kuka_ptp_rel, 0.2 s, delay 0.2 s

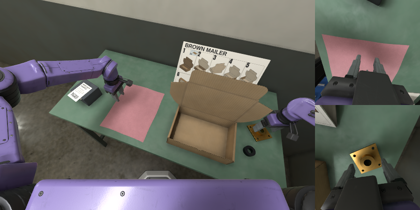R joints 87 96 68 99 -72 -77 26, 374 -543 868, 0 0 -100, 1 -100 0, 80. L joints 101 36 53 85 84 73 -92, 556 215 899, 0 0 -100, 91 -41 0, 40. Torso joints 813. Base. Head 0 58. Camera 118 0 1514, 52 0 -85, 0 -100 0

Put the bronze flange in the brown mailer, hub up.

R: PTP_REL {A1 0.00, A2 -0.04, A3 0.01, A4 0.00, A5 0.00, A6 -0.04, A7 0.06}
L: PTP_REL {A1 -0.12, A2 -0.06, A3 0.04, A4 -0.32, A5 0.25, A6 0.16, A7 -0.23}
